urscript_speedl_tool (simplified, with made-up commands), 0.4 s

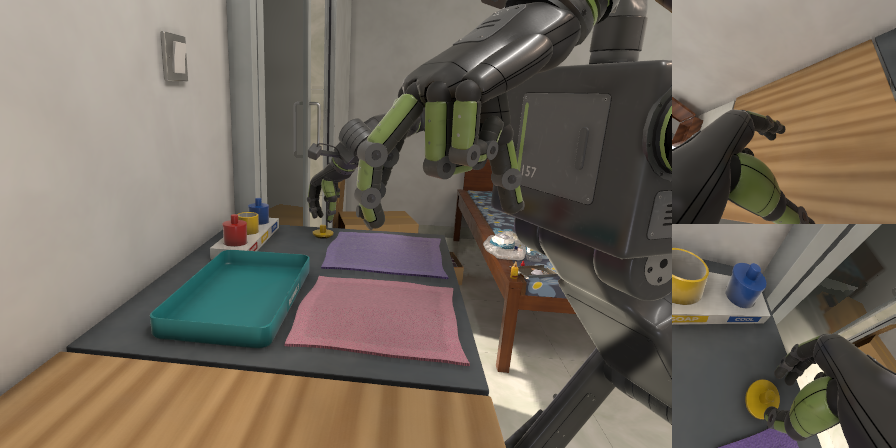R -25 289 1087, 1 100 0, -60 0 80, 34, tips 15 23 125, 23 72 125, 6 71 125, -10 40 66, -21 39 60. L 83 77 333, 0 100 0, 96 0 29, 96, tips 15 12 123, 24 -105 124, 6 -106 125, -10 -40 66, -21 -39 60. Base. Camera 346, 1 28 96, 100 -2 0

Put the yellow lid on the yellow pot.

right: speedl(in_tool([0.000, 0.004, 0.069, 0.00, 0.00, 0.00]), a=5)
right: rq_move(200)
right: set_thumb([0.000, 0.015, 0.001])
right: set_index([0.000, -0.018, 0.000])
right: set_middle([0.000, -0.019, 0.000])
right: set_ring([0.000, 0.002, 0.000])
right: set_little([0.000, 0.000, 0.000])
left: speedl(in_tool([0.000, 0.000, 0.000, 0.00, 0.00, 0.00]), a=5)
left: rq_move(0)
left: set_thumb([0.000, 0.000, 0.000])
left: set_index([0.000, 0.000, 0.000])
left: set_middle([0.000, 0.000, 0.000])
left: set_ring([0.000, 0.000, 0.000])
left: set_little([0.000, 0.000, 0.000])
set_base([0.000, 0.000, 0.000])
